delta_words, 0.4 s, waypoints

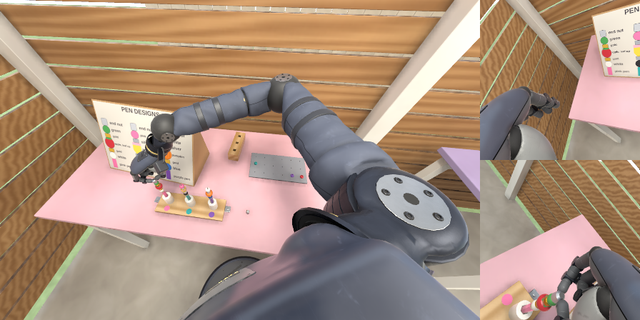R -284 465 276, 0 100 0, -97 0 -24, 0, tips 13 36 106, 19 57 108, 7 45 63, -10 43 56, -22 42 51. L -514 182 53, 0 100 0, 56 0 -83, 96, tips 15 12 123, 21 -106 124, 4 -106 125, -13 -107 122, -28 -104 102. Base. Head -34 52. Camera 623, 0 79 62, 100 0 0

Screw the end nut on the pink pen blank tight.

R right 3 down 1 away 1 cw 22 close 1t509524483i505478483m500500500r500500500l501499501 L right 0 B500500500
